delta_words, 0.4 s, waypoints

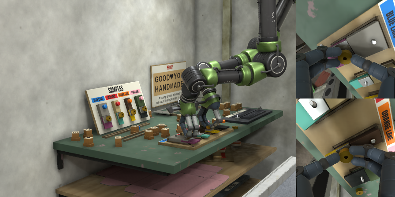R 248 400 1720, -4 100 5, -53 -7 85, 17, tips 0 -18 128, 12 15 130, -12 17 130. L 146 400 1572, 2 100 -7, -30 8 95, 16, tips 0 17 128, 12 -16 129, -12 -16 130. Base. Camera 435, 0 16 99, 100 1 0

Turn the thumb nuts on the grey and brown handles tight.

R right 1 down 2 tipnear 1 cw 63 close 15t500508496i500495498m500494498 L down 1 away 1 tipaway 1 cw 28 close 15t500492496i500506497m500506498 B500500500
